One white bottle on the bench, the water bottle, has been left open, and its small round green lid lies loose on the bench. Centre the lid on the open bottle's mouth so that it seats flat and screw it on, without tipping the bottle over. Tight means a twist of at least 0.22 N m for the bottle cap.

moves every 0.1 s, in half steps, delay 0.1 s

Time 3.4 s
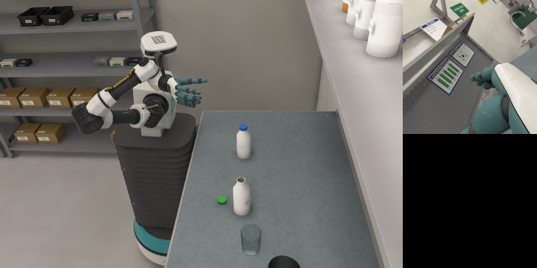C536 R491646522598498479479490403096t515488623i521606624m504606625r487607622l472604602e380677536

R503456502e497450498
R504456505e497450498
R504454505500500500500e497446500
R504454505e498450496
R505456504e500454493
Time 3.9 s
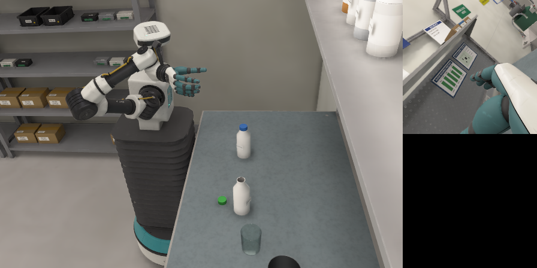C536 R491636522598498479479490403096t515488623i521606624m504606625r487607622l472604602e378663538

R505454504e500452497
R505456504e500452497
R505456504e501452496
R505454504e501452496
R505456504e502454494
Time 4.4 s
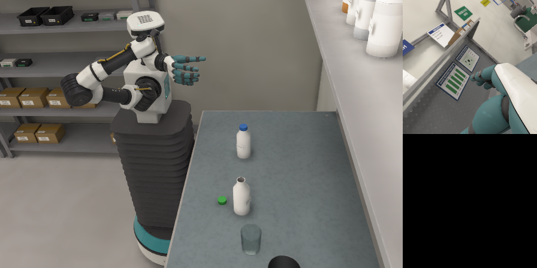C536 R491625522598498479479491403096t515488623i521606624m504606625r487607622l472604602e377648540

R505456504e502454494
R506456505e500454493
R506456505e501456491
R506456505e501456491
R506454505e503456492
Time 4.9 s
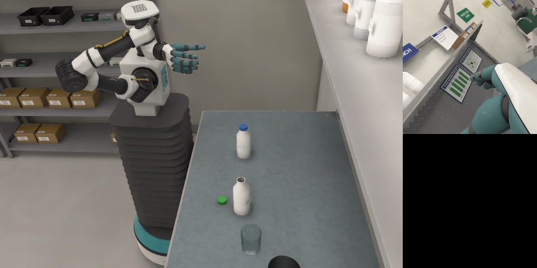C536 R491614522598498479479490403096t515488623i521606624m504606625r487607622l472604602e376634542

R506454502500500503500e501456491
R506454502e503458490
R508460503e505464484
R506466505e506474475
R506478505e506486475
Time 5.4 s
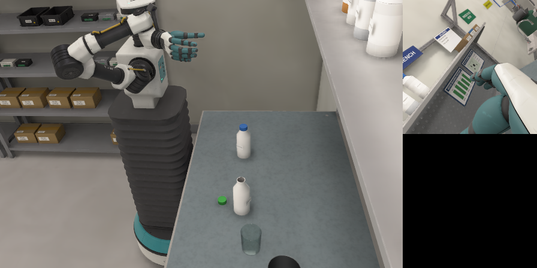C536 R492604522598499479479490403096t515488623i521606624m504606625r487607622l472604602e376622542

R506488505
hold
R505496504
hold
hold
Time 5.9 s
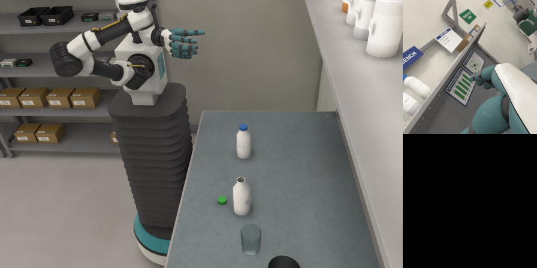C536 R492603522598499479479491403096t515488623i521606624m504606625r487607622l472604602e377618541

hold
R514498505508498499500t500509501i500491501m500491500r500491500l500493504
R525504506517496500500t500512501i500488501m500488500r500488500l500491505
R540508507527492500500t500514501i500487500m500488500r500488500l501491504
R550512507534490500500t500504501i500499500m500499500r500494500
R555514506540488499500t500519500i500491501m500495500r500495500l500496502
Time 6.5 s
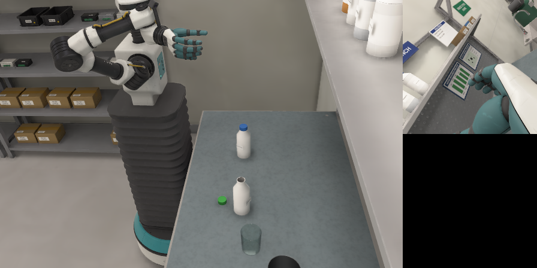C536 R495604522598501482482501402079t515500624i521593625m504595625r488595622l472595607e378614544

R558516505540490499500t500505500i500496500m500498500
R560516506538490498500t501519499i500488500m500493500
R561518508538490498500t500493499i500502499m500498500
R563518509538488498500
R566520508538488498500
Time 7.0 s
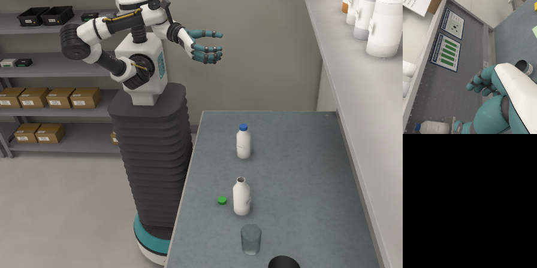C536 R509609523600504492491534407056t516515625i521584626m504589625r488590622l472591608e388605546

R567520510538490498500i500502500
R566522511538490498500
R569524514540490497500
R568526515539490494500
R567528514539490494500
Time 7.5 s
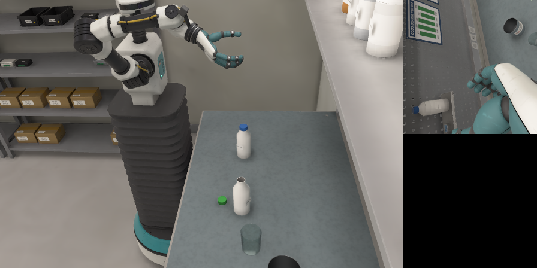C536 R526615526600503502500564423070t515505624i521589625m504590625r488590622l472591608e401601544

R567528514539490494500
R565530513539490494500
R564532514539492494500
R561536515538494493500
R558538515539494491500
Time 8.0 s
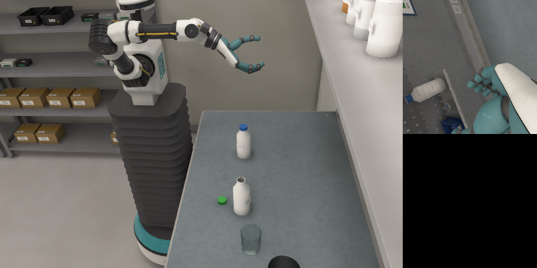C536 R542623529599496509508586450070t515505624i521589625m504590625r488590622l472591608e415602540

R553540516540496489500
R548540515540498489500
R542542513539502491500
R533542512539504491500
R525542510539506491500
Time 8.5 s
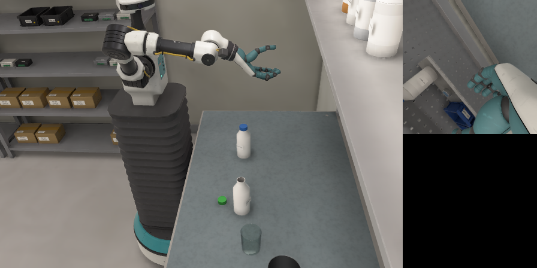C536 R556633531599485507517597482070t515505624i521589625m504590625r488590622l472591608e427606536

R517544510539510491500
R508544506536516494500
R498542506535518496500
R491532506528516498500
R488526503523514499500
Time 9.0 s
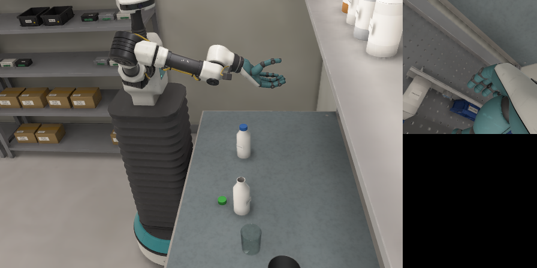C536 R560644532597479491522597511070t515505624i521589625m504590625r488590622l472591608e432610532

R487520501519514501500
R483522503518514503500
R479522502519516504500
R474524501521516505500
R468526499521520508500
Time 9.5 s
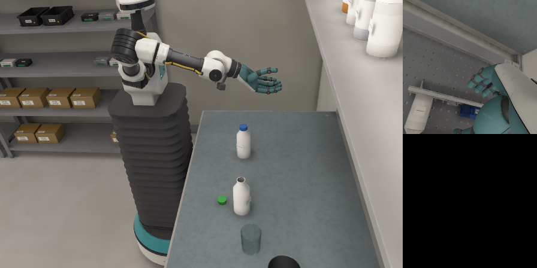C536 R556651531595482476524594525070t515505624i521589625m504590625r488590622l472591608e433608534

R458530499525522510500
R451528499526526512500
R446532500527528514500
R441530499525528516500
R440530501524526518500
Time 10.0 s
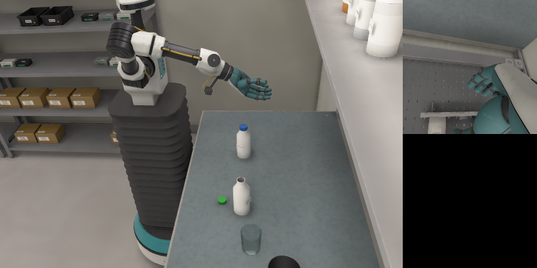C536 R546660529590497456522589540070t515505624i521589625m504590625r488590622l472591608e429604537

R437530501524526518500
R434528502526526519500
R432524505526524519500
R432522508526522519500
R433522510525522520500
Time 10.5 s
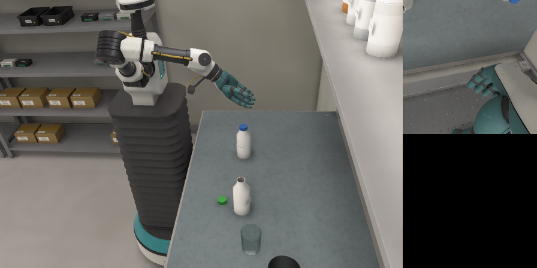C536 R530668528577521439519582554070t515505624i521589625m504590625r488590622l472591608e419609532

R435520512526522522500
R442516515525520520500
R453510513521514515500
R470504510513510509500
R488502506506504505500
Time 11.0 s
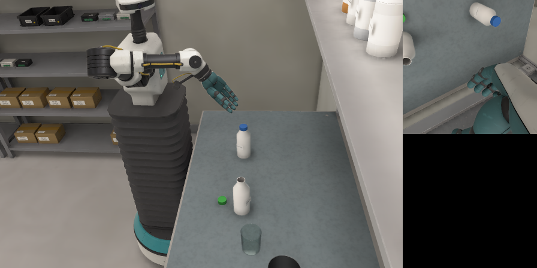C536 R513674530561546435517572567070t515505624i521589625m504590625r488590622l472591608e411619525

hold
R503498502
hold
R503498502
R509512504507498500500
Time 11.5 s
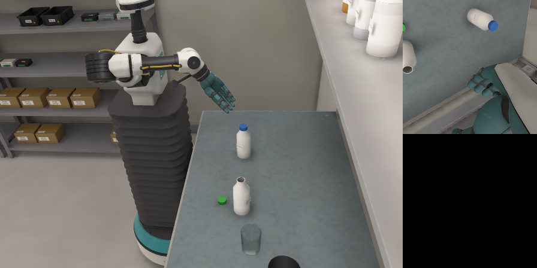C536 R512675531559549436516571569070t515505624i521589625m504590625r488590622l472591608e410621524

R519528504516494502500
R534536498526494504500
R548534488532496504500
R555534486538498503500
R550538489539498501500
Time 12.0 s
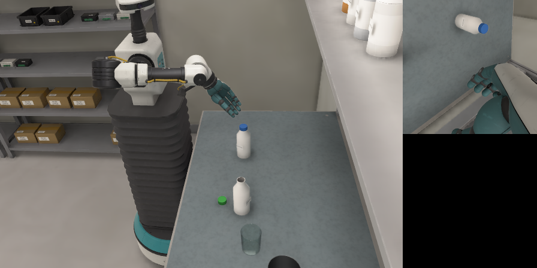C536 R519683530559562448513556582070t515505624i521589625m504590625r488590622l472591608e415626521

R542550496540498499500
R532562504538496498500
R522574511537496497500
R514578515536496494500
R506584519538498493500
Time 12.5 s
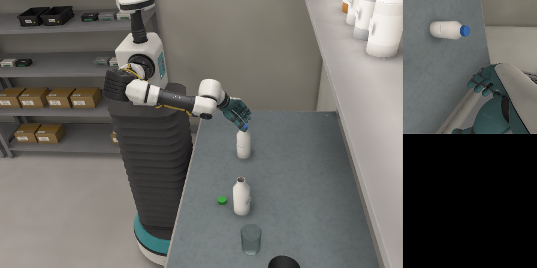C536 R528699531561575473510526596070t515505624i521589625m504590625r488590622l472591608e423634516

R497584520537500490500
R490582520535506489500
R485580517535512486500
R481576513531518485500
R480570507526522484500
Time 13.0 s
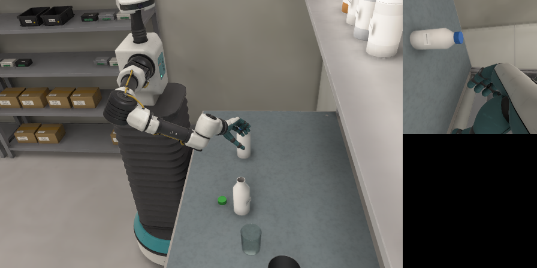C536 R526720535567574494516494598070t515505624i521589625m504590625r488590622l472591608e421653511

R478564503522526487500
R478560499518530489500
R479556495516534492500
R480554490511536495500
R479554487509536501500
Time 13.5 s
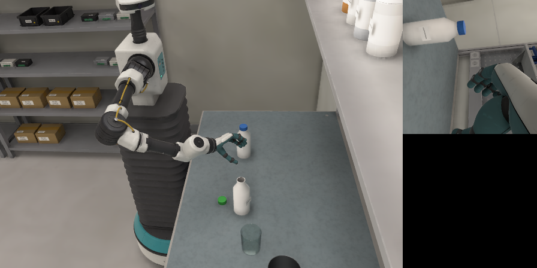C536 R521736534572568489538474589070t515505624i521589625m504590625r488590622l472591608e408674512

R481554489507536508500
R484550491504532515500
R487550498503526522500
R490542503503516527500
R494536508503506530500
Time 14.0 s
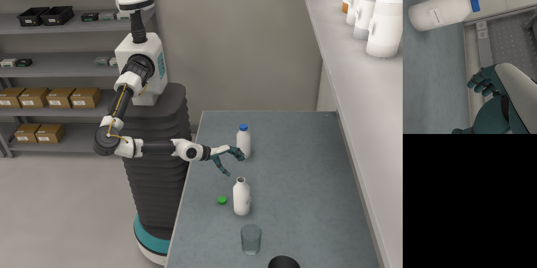C536 R516750531559577474564476573070t515505624i521589625m504590625r488590622l472591608e398693518

R497526510504498532500
R499518509504492535500
R496510505504486535500
R493504500504482535500
R487502491505480534500
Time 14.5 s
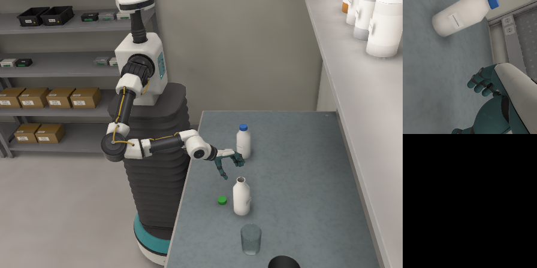C536 R514756533536591479564492576070t515505624i521589625m504590625r488590622l472591608e403704522

R483502480508480533500
R473502466511480533500
R466502455512482531500
R457506444513484529500
R452510437516490526500
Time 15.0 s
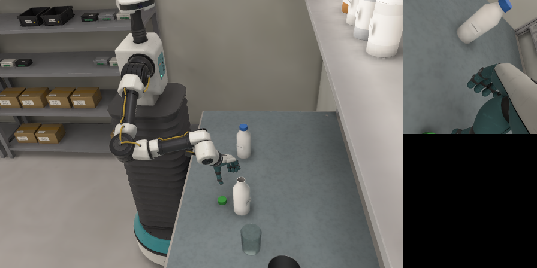C536 R507758525513599491551501586070t515505624i521589625m504590625r488590622l472591608e412705521

R454512444513496519500
R462510457509498514500
R478506479504500508500
R492500494
R499498502
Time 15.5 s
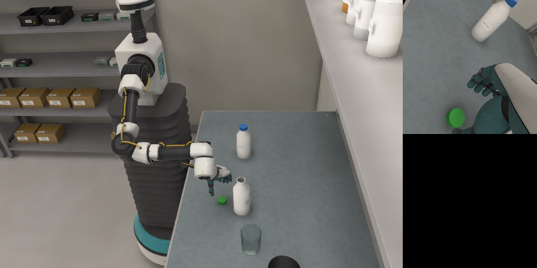C536 R497761515500600501548499588070t515505624i521589625m504590625r488590622l472591608e415703519

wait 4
R500496503
hold
hold
R500496503
hold
hold
R503512502t500506500i500494500m500495500r500495500l500494501
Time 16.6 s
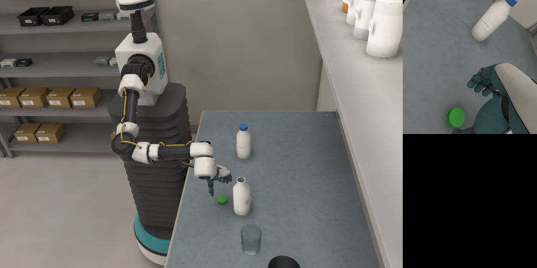C536 R497761515500600500548500588070t515505624i521589625m504590625r488590622l472591608e415703519

R507528500
R510542497500502500500t500506500i500495500m500495500r500495500l500495500
R511548495t500504500i500496500m500495500r500495500l500497500
R510550497t500504500i500498500m500499500
R508548499t501515499i500492500m500496500
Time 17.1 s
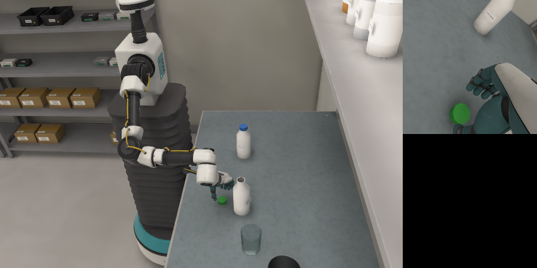C536 R499770514500600500549500587055t515512624i521582625m504583625r488583622l472584609e419711524

R506538499500502500500t500505500i500497500m500498500r500499500
R503526500t500497500i500501500
R500514500i500503500
hold
hold
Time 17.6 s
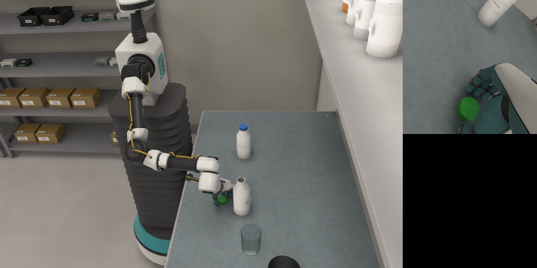C536 R501778513500600501550499587051t515515624i521580625m504581625r488581622l472583609e423718529

hold
hold
hold
R499494502
hold
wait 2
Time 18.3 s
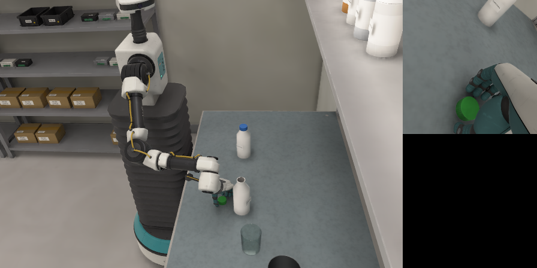C536 R501778513500600501550499587052t515514624i521580625m504581625r488581622l472583609e423717529

R500502503t500505500i500495500m500495500r500495500l500496500
R502504501
Rt500505500i500495500m500495500r500495500l500496500
Rt500504500i500495500m500495500r500495500l500496500
Rt500503500i500495500m500495500r500495500l500496500
Rt500503500i500495500m500495500r500495500l500496500
